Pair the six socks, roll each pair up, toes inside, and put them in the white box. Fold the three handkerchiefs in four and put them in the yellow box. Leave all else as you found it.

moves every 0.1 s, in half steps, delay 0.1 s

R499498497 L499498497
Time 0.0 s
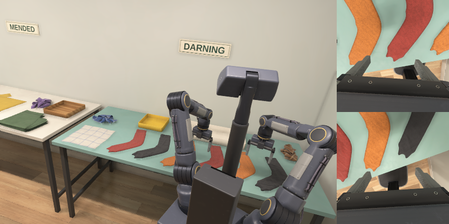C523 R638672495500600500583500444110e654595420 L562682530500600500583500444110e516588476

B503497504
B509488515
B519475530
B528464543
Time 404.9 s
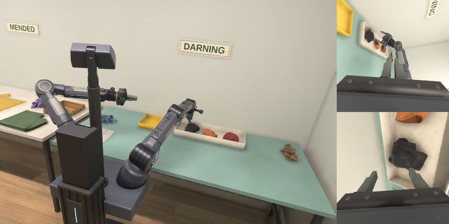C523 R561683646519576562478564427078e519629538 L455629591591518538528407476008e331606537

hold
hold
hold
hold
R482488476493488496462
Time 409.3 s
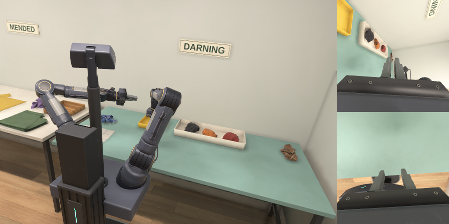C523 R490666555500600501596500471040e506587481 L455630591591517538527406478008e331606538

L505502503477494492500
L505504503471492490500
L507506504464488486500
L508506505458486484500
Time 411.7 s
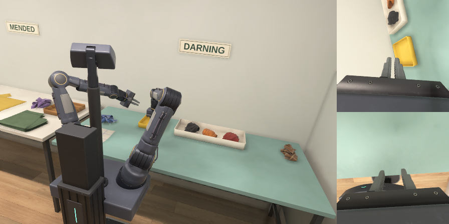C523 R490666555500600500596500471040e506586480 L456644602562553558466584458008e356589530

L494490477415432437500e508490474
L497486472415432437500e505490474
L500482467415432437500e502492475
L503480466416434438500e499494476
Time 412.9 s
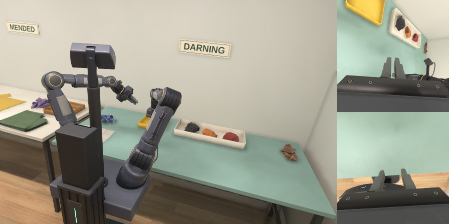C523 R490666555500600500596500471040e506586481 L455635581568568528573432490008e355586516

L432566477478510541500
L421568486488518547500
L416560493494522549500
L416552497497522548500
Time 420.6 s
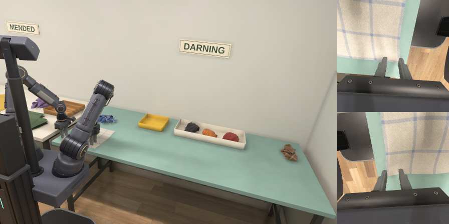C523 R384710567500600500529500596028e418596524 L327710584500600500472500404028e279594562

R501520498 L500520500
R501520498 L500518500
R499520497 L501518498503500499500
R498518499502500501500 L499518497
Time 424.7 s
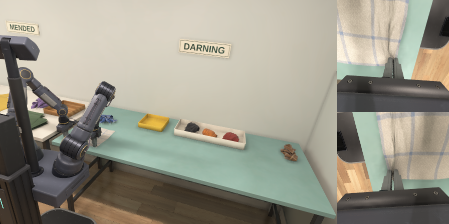C523 R385718571500600501529500596004e418600531 L328717587500600500471500404002e283597568

hold
R501502496
hold
L498500499
R501502498498500499506
hold
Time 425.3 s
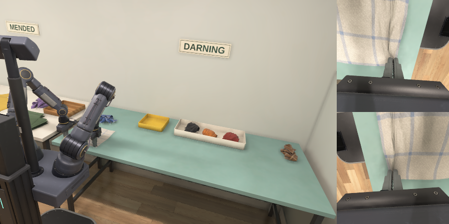C523 R385718571500600501529499596002e418600531 L328717587500600500471500404002e283597568

hold
hold
hold
hold
R501484498 L499484502
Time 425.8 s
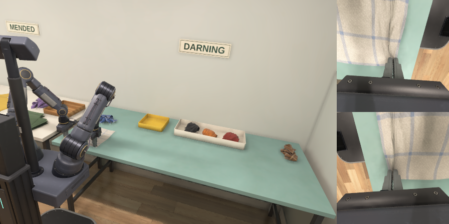C523 R385718571500600500529500596002e418600531 L328717587500600500471500404002e283597568

R503468499 L501468503
R503458502 L503458507
R504458505500498500500 L502458508499500502500
R505460510497498501500 L504460512
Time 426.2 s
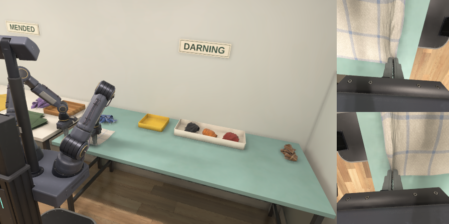C523 R385711571500600500529500596002e419598527 L328711588500600500471500404002e280596565

R506462513494500501500 L503462517496500502500
R505464518 L504464519496500502500
R507466522496500502500 L506466520494500501500
R508468524494500501500 L506468523494500501500
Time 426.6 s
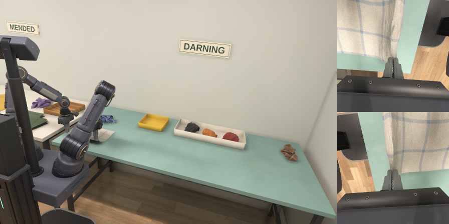C523 R386704575499600498528503596002e419597524 L329703592499600498471498404002e278594563

R510470525494500501500 L507470526494500501500
R509474527494500501500 L509474527493500503500
R509476530493500503500 L509476530493500503500
R510480533492500502500 L510480533493500503500
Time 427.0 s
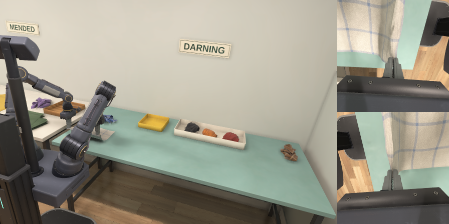C523 R388698580497600493528507596002e420597525 L331698598498600493471493404002e278595564

R510482533492500502500 L509482534493500503500
R510486533493500500500 L510486533493500503500
R511488534494500501500 L510488533493500503500
R512492537492500502500 L510492535493500503500
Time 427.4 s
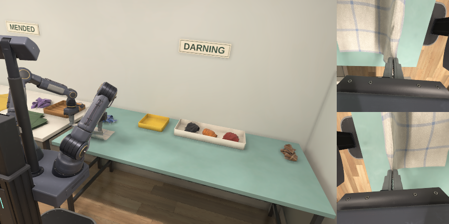C523 R390694588496599487528513595002e420601530 L333694605496599488472487405002e281598569

R512494537492500502500 L510496535491500503500
R512498537492500502500 L511498538491500503500
R510498533493500503500 L509498534493500503500
R507498519494500501500 L506498520496500502500
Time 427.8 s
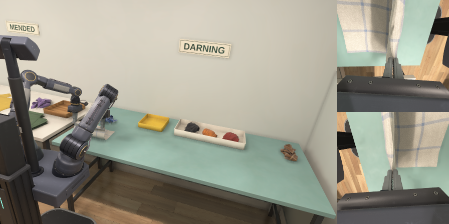C523 R393694596494598482528519594002e420605537 L336693613494598481472480406002e285603575

hold
hold
hold
hold
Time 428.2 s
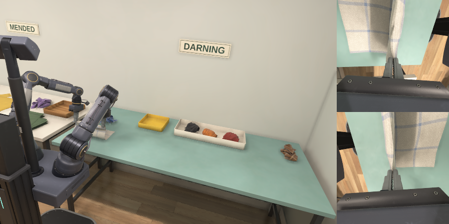C523 R393693598494598480528521594002e420608540 L336693615494598480472479406002e287605578

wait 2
R504500512497500501500 L502500511497500501500
R508502524493500503500 L507502526492500502500
R511506531491500503500 L510506535489500502500
R512510529489500502500 L510508533491500503500
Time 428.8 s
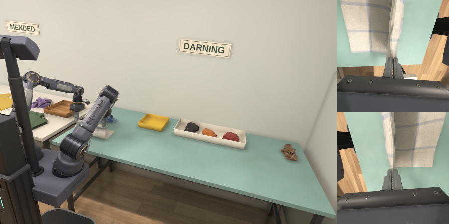C523 R394694600493597478528523593002e420610543 L337693617493597478472477407002e288608580

R510510528489500502500 L509510530491500503500
R509512527491500503500 L509512527491500503500
R509516527492500502500 L509516527492500502500
R508518524492500502500 L510518525492500502500
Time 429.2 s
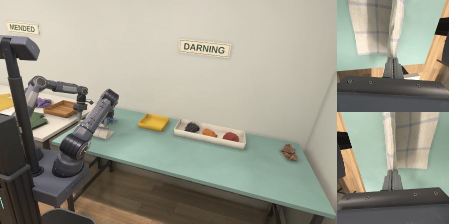C523 R396696607491595470527531591002e418618551 L339696625491595470473469409002e294616587

R507520522492500502500 L508520524491500503500
R508524520492500502500 L509524523492500505500
R508526520492500502500 L508526520493500503500
R507526519492500502500 L507526519492500502500
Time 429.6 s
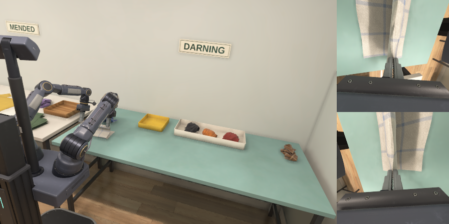C523 R398700612489593464527537589002e416626557 L341700630489593464473463411002e300625592

R505528518492500502500 L507528519492500502500
R506530516493498503500 L505530518493500503500
R506530516493500503500 L506530516493500503500
R506530513493500503500 L505530515493500503500
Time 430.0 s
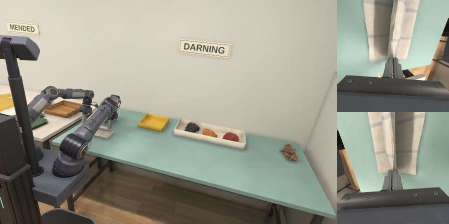C523 R399707616488590459526543587002e413636564 L343706634488590459474457413002e306635596

R504532512493500503500 L504532512493500503500
R505530508494500501500 L503530509494500501500
R502518504 L501518506
R501506498498500499500 L500506500499500502500
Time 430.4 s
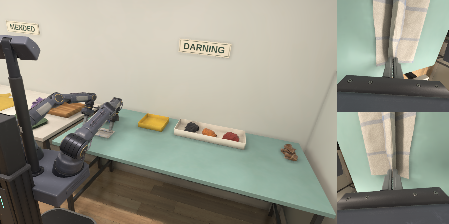C523 R400713619486588454525548584002e409647568 L344713638487588454475452416002e312647598

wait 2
R499498497
hold
R499496497500500500538 L498498496500500500538
R499494497 L498496496501500498500
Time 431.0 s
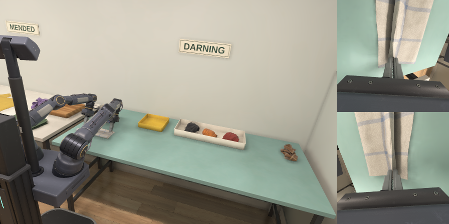C523 R401714620486588454525548584002e408649569 L344714638486588454475452416002e313650598

R499492497503500499500 L498494499
R499492497 L498492499
R499492497 L499492497502502501500
R498494499 L498492496
